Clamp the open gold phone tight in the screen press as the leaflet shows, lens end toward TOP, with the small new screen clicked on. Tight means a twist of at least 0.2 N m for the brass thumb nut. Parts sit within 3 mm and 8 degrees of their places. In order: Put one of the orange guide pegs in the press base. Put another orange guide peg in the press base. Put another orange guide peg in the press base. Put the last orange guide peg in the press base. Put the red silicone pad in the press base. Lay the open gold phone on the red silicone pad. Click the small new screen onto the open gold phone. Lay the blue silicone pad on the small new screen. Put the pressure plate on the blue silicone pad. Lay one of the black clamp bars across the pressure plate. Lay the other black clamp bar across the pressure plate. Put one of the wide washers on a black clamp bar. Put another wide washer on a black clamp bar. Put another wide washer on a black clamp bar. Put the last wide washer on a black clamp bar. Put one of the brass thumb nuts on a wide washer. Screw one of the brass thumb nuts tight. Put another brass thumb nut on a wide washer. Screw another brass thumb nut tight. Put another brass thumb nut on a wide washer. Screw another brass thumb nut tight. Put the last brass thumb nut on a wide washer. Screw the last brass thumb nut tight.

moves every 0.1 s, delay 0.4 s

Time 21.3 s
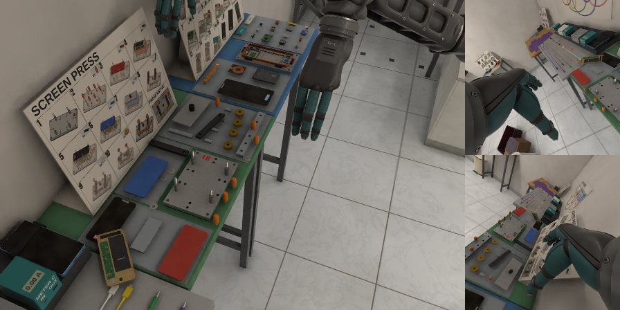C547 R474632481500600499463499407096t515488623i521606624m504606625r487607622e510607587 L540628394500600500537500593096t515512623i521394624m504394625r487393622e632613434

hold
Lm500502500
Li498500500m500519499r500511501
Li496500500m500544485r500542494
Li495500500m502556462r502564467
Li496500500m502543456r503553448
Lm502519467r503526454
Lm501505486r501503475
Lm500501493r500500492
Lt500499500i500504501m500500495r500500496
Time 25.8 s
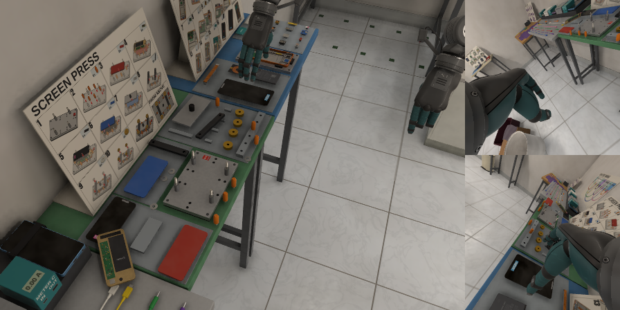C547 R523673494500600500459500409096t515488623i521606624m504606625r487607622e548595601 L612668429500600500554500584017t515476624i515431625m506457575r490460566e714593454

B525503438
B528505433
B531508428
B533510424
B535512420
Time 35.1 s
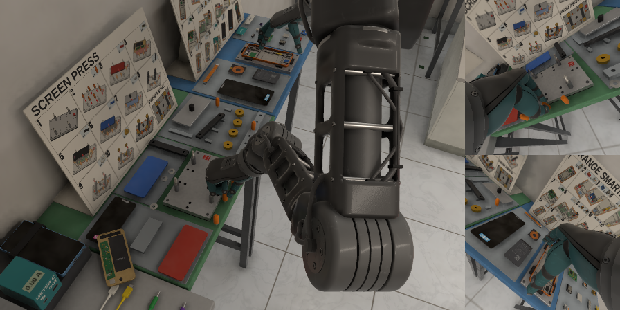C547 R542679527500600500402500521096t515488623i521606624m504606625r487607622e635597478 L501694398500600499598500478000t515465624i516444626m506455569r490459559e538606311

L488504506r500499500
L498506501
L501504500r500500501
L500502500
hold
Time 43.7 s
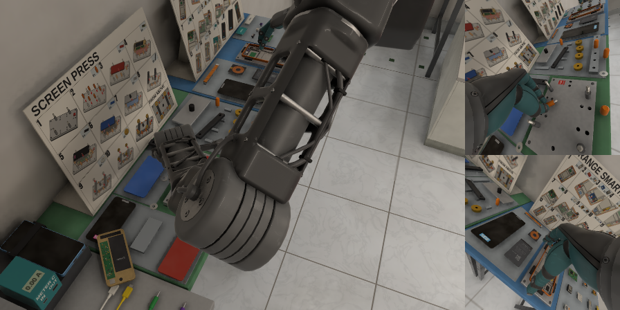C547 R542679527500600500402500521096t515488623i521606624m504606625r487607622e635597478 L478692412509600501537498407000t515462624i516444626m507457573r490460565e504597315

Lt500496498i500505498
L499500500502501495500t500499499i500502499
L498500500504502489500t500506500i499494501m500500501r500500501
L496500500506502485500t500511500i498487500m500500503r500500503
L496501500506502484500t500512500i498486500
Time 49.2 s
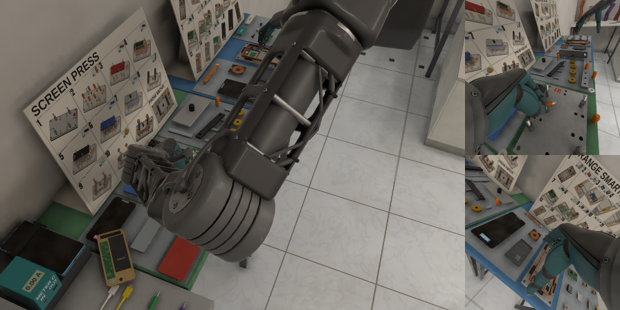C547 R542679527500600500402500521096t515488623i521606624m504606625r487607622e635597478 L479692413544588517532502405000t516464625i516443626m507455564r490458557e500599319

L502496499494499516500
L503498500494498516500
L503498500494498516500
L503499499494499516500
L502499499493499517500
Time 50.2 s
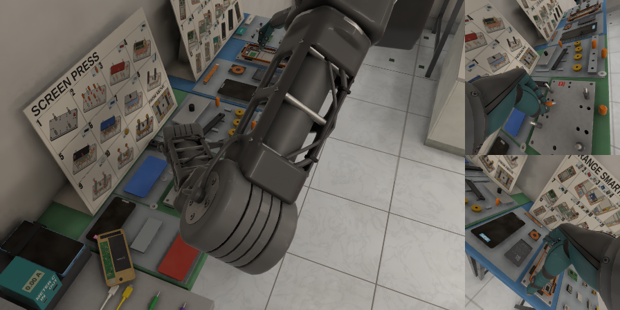C547 R542679527500600500402500521096t515488623i521606624m504606625r487607622e635597478 L479689412503600501536500407000t516464625i516443626m507455564r490458557e505596314

L502500499493498518500t501488496i501512496r500500499
L502500499493498518500t501487495i501513495m500500498
L501501499492498519500t501488496i502511496r500499499
L502502499492498519500t501491497i502510496
L501501499493499518500t501492498i502508497
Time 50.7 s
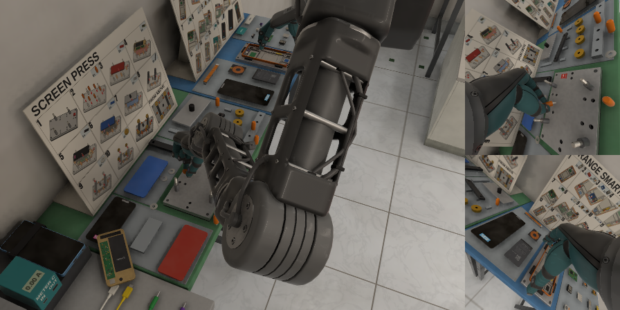C547 R542679527500600500402500521096t515488623i521606624m504606625r487607622e635597478 L479689411472595488539500408000t517464625i516444626m507455565r490458557e516603314

L501501498493499518500t501493498i501508498m500500501
L501501498493498518500r500501501
L502502499493498518500t501491497i501509497
L502502500493498518500t500492498i501508497
L501502499493498517500
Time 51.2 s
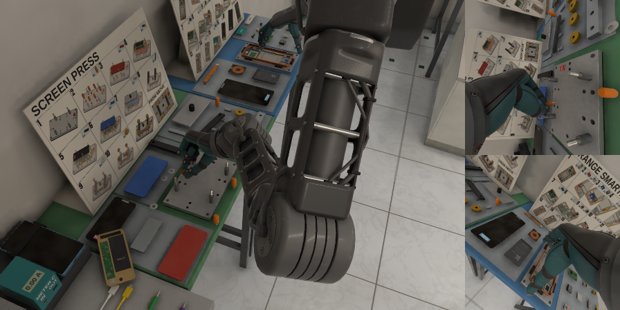C547 R542679527500600500402500521096t515488623i521606624m504606625r487607622e635597478 L478689410444579476542501409000t517465625i517444626m507455563r490457556e525611317

L501503499494498515500m500501501
L500504499495499510500t499495498
L500505500t499494497i501505498m499500500
L500504500t498497500i500501501m499501509r500502509
L500503500500500500500t498498501
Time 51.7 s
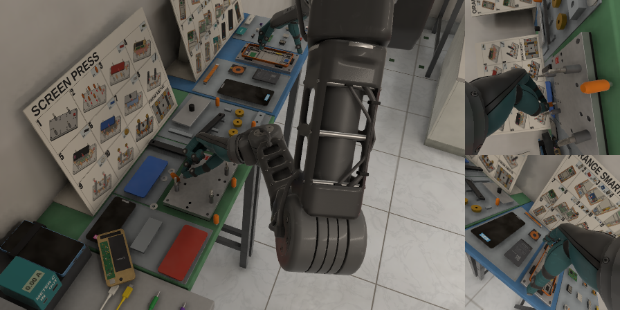C547 R542679527500600500402500521096t515488623i521606624m504606625r487607622e635597478 L478689409424555465544503410000t517460624i517448624m507455564r490458557e532619323

hold
Lt499499499i500503499
Lt500495498i501507498m500500499r500500499
Lm500500497r500500497
hold
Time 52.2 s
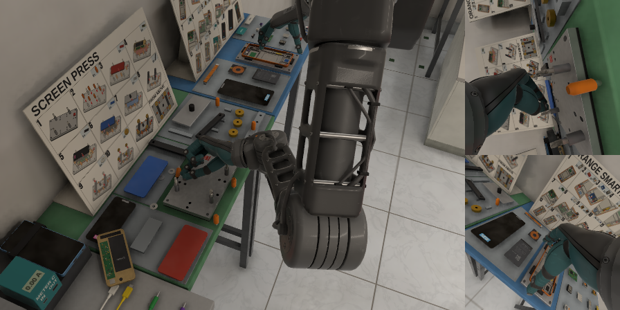C547 R542679527500600500402500521096t515488623i521606624m504606625r487607622e635597478 L478690408421549463544503410000t516460625i516447626m506457573r490460565e534622326

L500493500t500497499i501502499
L500480501500501499500t500507500i499490501m500500501r500500501
L498476502500505493500t499519500i498478501m500500503r500500502
L496484504501512482500t500521500i498473501r500500503
L494493505501518475500t500517500i499479499
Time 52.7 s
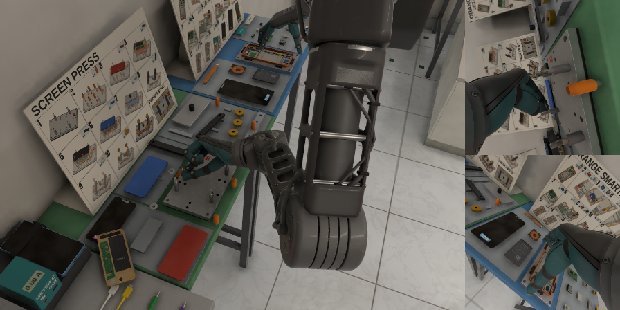C547 R542679527500600500402500521096t515488623i521606624m504606625r487607622e635597478 L478690409421549463544503410000t515461625i517450625m506457571r490460563e534622326

L493498506501520473500
L493500507501519474500i500497499
L494500507502517476500
L494501506502515477500
L495502505501514479500
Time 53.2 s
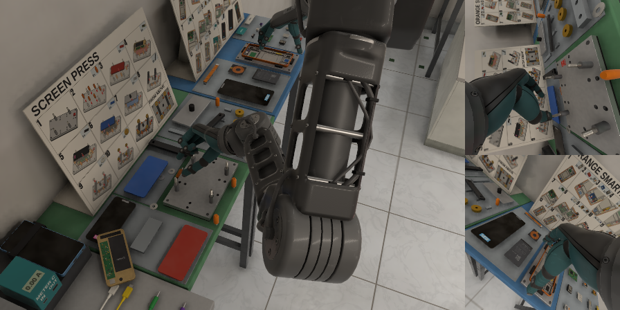C547 R542679527500600500402500521096t515488623i521606624m504606625r487607622e635597478 L477684411431568477527495404026t515482625i515424626m506457574r490460566e528613318

L494501505501513481500
L494501505501512482500
L494502505501512482500e463480511
L494503505501512483500e463481515
L493503504500511484500e470488516
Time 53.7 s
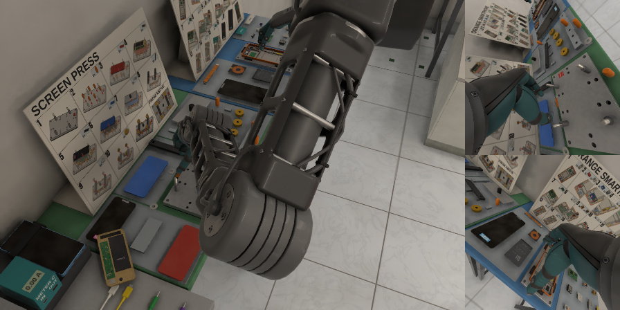C547 R542679527500600500402500521096t515488623i521606624m504606625r487607622e635597478 L475685415459591494496492400029t515484625i515423625m506457574r490460566e510600314

L494504504500510484500e481500516
L496509504500509486500e491511515
L497516505501507489500
L499517503501504494500
L500511501
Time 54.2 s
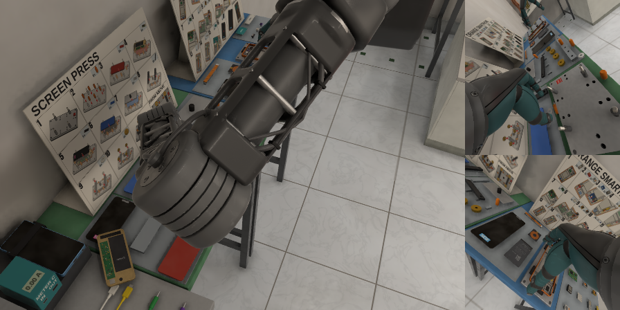C547 R542679527500600500402500521096t515488623i521606624m504606625r487607622e635597478 L473686417487599501475497403029t515484625i515423625m506457574r490460566e493592320

L500505499
L500503500
hold
hold
hold
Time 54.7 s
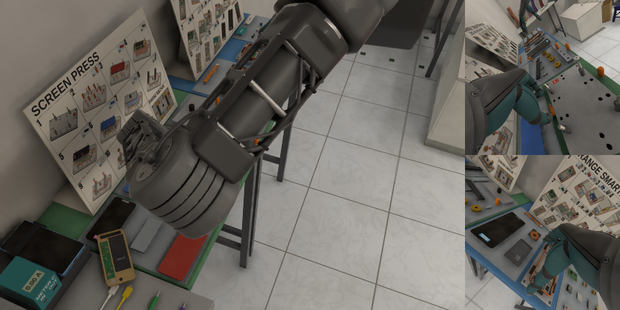C547 R542679527500600500402500521096t515488623i521606624m504606625r487607622e635597478 L473692419500600503467503406029t515484625i515423625m506457574r490460566e490597326

L500505499499502499500
L499510499498503499500
L499512500
L500511500
L500510500
L499508500
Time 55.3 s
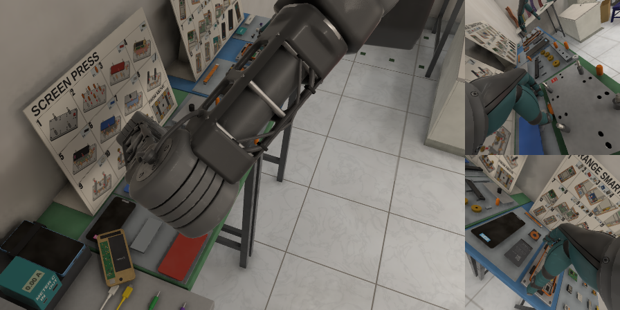C547 R542679527500600500402500521096t515488623i521606624m504606625r487607622e635597478 L473694418501600502465502406029t515484625i515423625m506457574r490460566e490598327

L500505501
hold
hold
Lt500493500i500505500
hold
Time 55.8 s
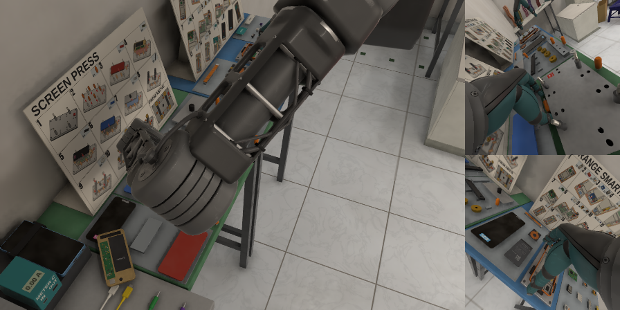C547 R542679527500600500402500521096t515488623i521606624m504606625r487607622e635597478 L472699418501600501464501407029t515484625i515423625m506457574r490460566e490601329

Li500505500
Lt500495500i500505500
Lt500496500i500505500
Lt500497499i500504499
Lt500493498i500507498m500500498r500500497
Lm500500497
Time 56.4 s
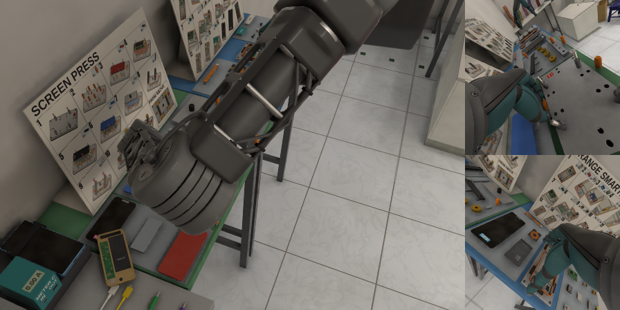C547 R542679527500600500402500521096t515488623i521606624m504606625r487607622e635597478 L472699418501600501464501407020t515478625i516427626m506457574r490460566e490601329

Lt500492499i500507499
Lm500500497r500500497
Li501506499m500500497
Lt501494499m500500497r500500497
hold
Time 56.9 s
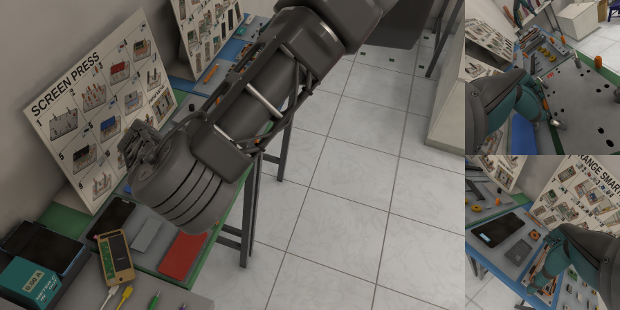C547 R542679527500600500402500521096t515488623i521606624m504606625r487607622e635597478 L472699418501600501464501407016t515475624i515431625m506457572r490460564e490601329

Lm500500497r500499497
L500498500
L501494500m500499498
L500491500r500499499
L500491500t500499500i500501500m500499501r500499500
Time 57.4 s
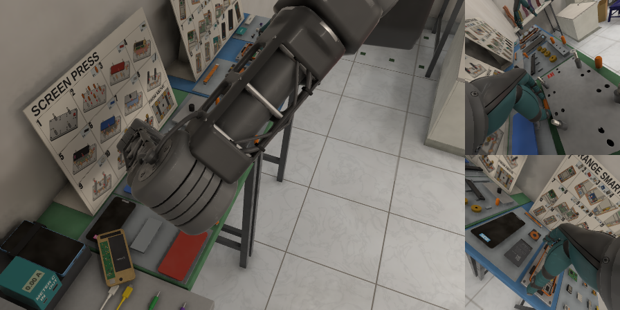C547 R542679527500600500402500521096t515488623i521606624m504606625r487607622e635597478 L472699418501600501464501407013t515473624i515433625m506457568r490460560e490601329

L499491501r500500501
L499491500t499505501i499497501m500500505r500501506
L499493500i499497501m500500504
Lr500501506
L500499500m500500502
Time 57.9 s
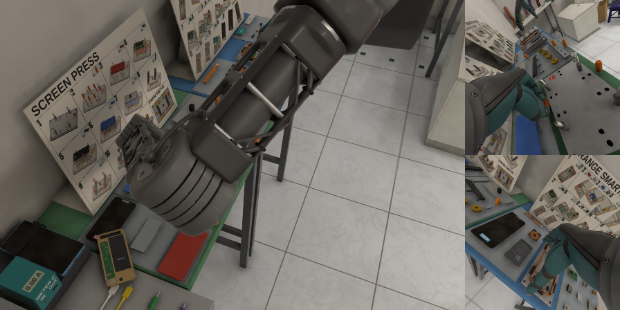C547 R542679527500600500402500521096t515488623i521606624m504606625r487607622e635597478 L472696418501600501464501407008t516469624i516436624m506456566r490458558e490599328

Lm500500502
Lm500500502
Lm500500502
Lm500500502
Lm500500502
Lm500500502
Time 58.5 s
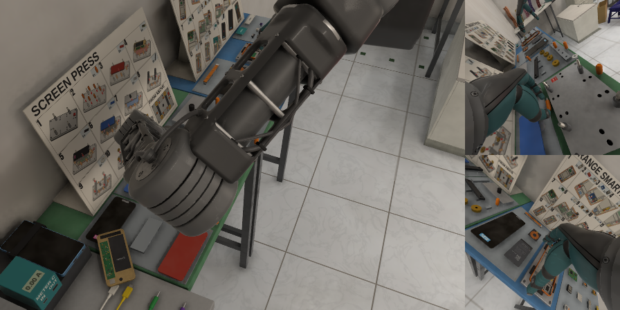C547 R542679527500600500402500521096t515488623i521606624m504606625r487607622e635597478 L472693418501600501464501407014t515474624i515432625m506456571r490460565e490598327

hold
L500500500500501501500
L498502496500504501500
L497503492499507501500
L496504490499508500500
L497504491499507500500
L498506495499504500500
L499507498
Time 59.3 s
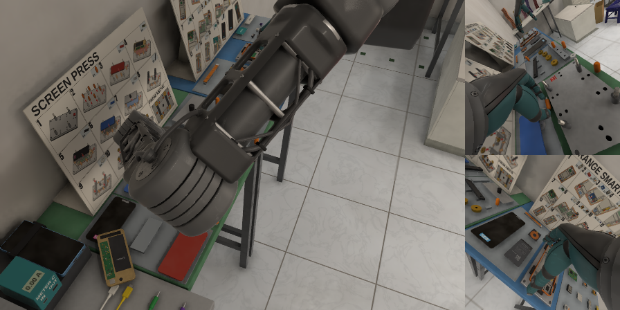C547 R542679527500600500402500521096t515488623i521606624m504606625r487607622e635597478 L471694417500600501461501408014t515474624i515432625m506457574r490460565e490598327

L499504500
L498500500
L497498501
L497498502
L497499502
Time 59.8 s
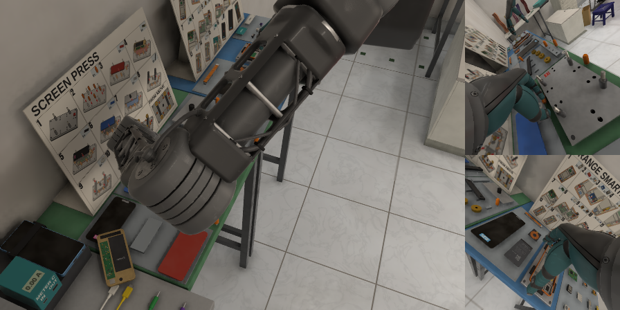C547 R542679527500600500402500521096t515488623i521606624m504606625r487607622e635597478 L470697414500600499454499411014t515474624i515432625m506457574r490460565e489599328

L497499502
L497499502
L497499502
L495500503
L493500504
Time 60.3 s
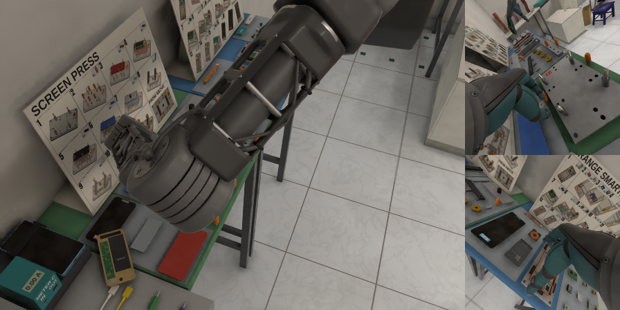C547 R542679527500600500402500521096t515488623i521606624m504606625r487607622e635597478 L469696415500600499454499411014t515474624i515432625m506457574r490460565e489599329

L492500504
L494499503e495498504
L497496501
L499492500
L501489499
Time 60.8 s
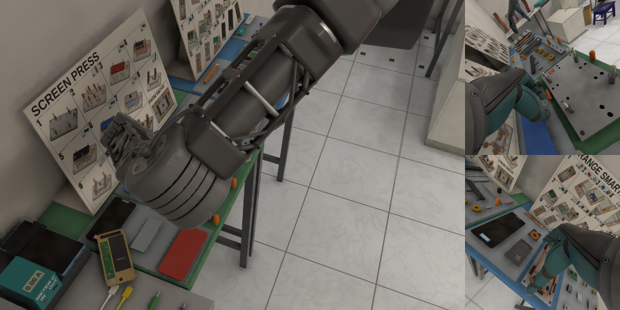C547 R542679527500600500402500521096t515488623i521606624m504606625r487607622e635597478 L466696417500600499454499411014t515474624i515432625m506457574r490460565e488600331

L501489500
L500492500
L500496500
hold
hold
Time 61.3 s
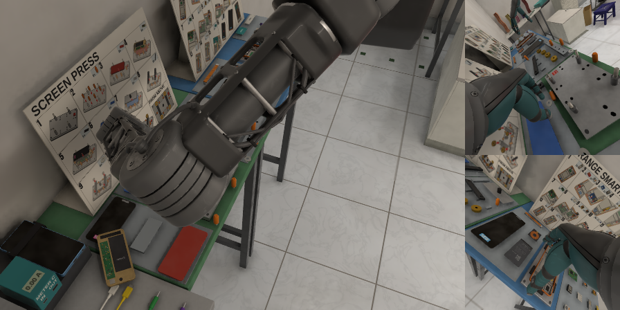C547 R542679527500600500402500521096t515488623i521606624m504606625r487607622e635597478 L466692417499600499454499411014t515474624i515432625m506457574r490460565e486598330

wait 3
L505503498
L509507497
L512509495
L511509496
L508508497
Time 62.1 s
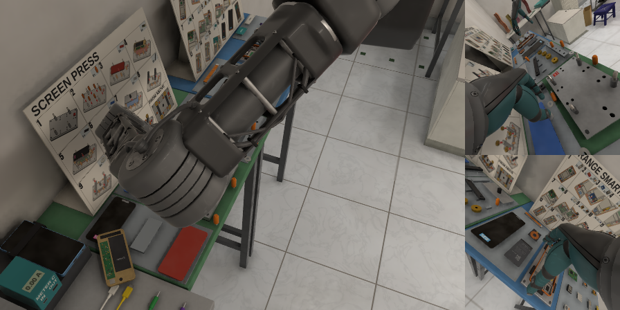C547 R542679527500600500402500521096t515488623i521606624m504606625r487607622e635597478 L466691417499600499454499411014t515474624i515432625m506457574r490460565e487597330

L504508498
L502507499
L501506500
L499503501
L497500501
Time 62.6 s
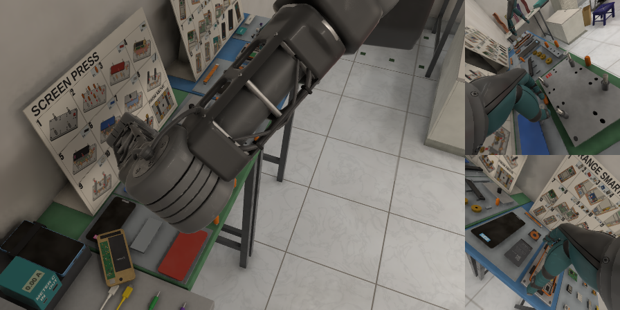C547 R542679527500600500402500521096t515488623i521606624m504606625r487607622e635597478 L470695415499600499454499411014t515474624i515432625m506457574r490460565e489598328

L496499501
L496499502
L496498503
L495498503
L493499503
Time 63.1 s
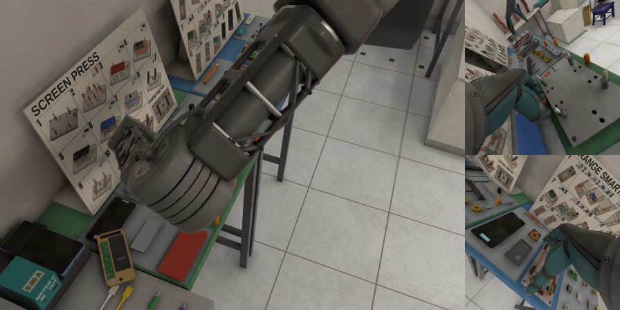C547 R542679527500600500402500521096t515488623i521606624m504606625r487607622e635597478 L470697415500600499454499411014t515474624i515433625m506457574r490460565e489599329

L492500504
L492500504
L494499503
L497496502
L499492501
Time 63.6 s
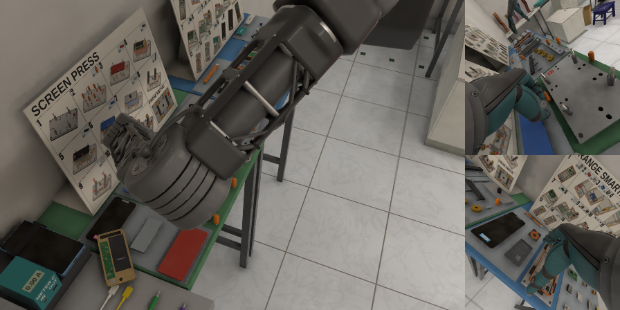C547 R542679527500600500402500521096t515488623i521606624m504606625r487607622e635597478 L467696416500600499454499411014t515474624i515433625m506457574r490460565e488600330

L499489500
L500489499
L500492500
L500496500e497495499
hold
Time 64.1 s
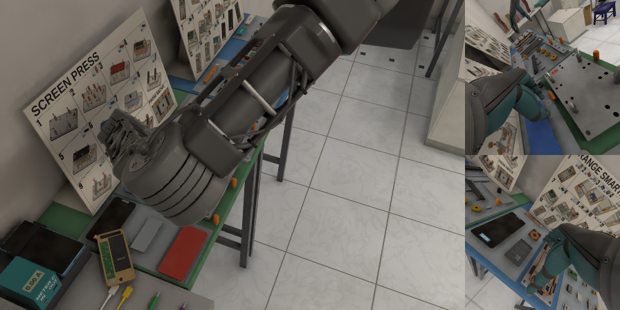C547 R542679527500600500402500521096t515488623i521606624m504606625r487607622e635597478 L465694418500600499454499411014t515474624i515433625m506457574r490460565e487599331

L500499500
hold
hold
hold
L505504498
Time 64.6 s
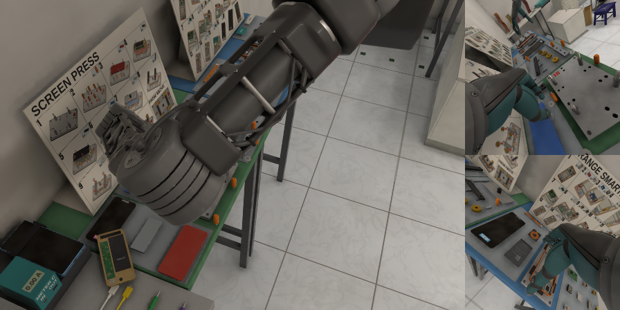C547 R542679527500600500402500521096t515488623i521606624m504606625r487607622e635597478 L465691418500600499454499411014t515474624i515433625m506457574r490460565e486597330

L510507495
L514509494
L512509495
L509508497
L504508498
L501507499
L500507500
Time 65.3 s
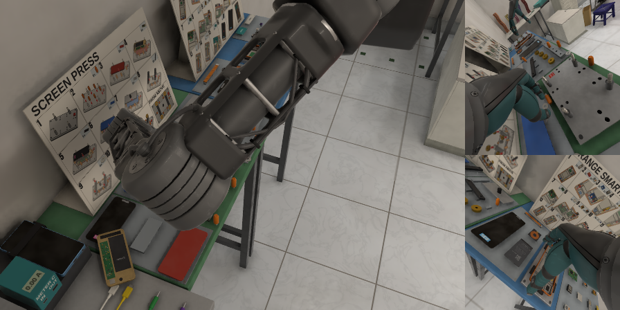C547 R542679527500600500402500521096t515488623i521606624m504606625r487607622e635597478 L469694416499600499454499411014t515474624i515433625m506457574r490460565e487598329

L499504501
L497502501
L496502501
L495502501
L495502501i499499501
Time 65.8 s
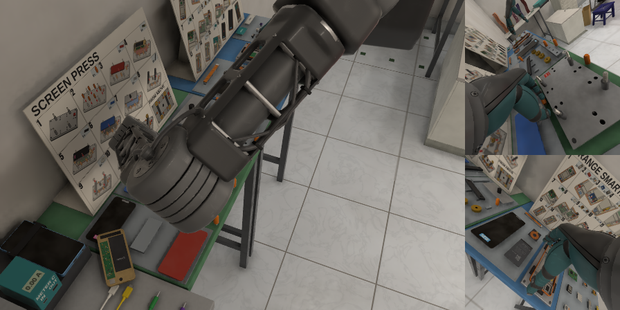C547 R542679527500600500402500521096t515488623i521606624m504606625r487607622e635597478 L471697415500600500454499411014t515474624i515433625m506457574r490460565e489599329

L495501501
L495501501i499498501
L495501501
hold
Li499498500
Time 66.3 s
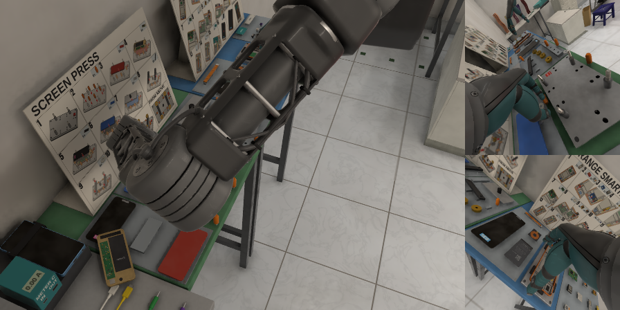C547 R542679527500600500402500521096t515488623i521606624m504606625r487607622e635597478 L470697416500600500454500411014t515474624i516434625m506457574r490460565e488600330

L500501500
Li500501500
hold
hold
L500495500t500505500i500495500
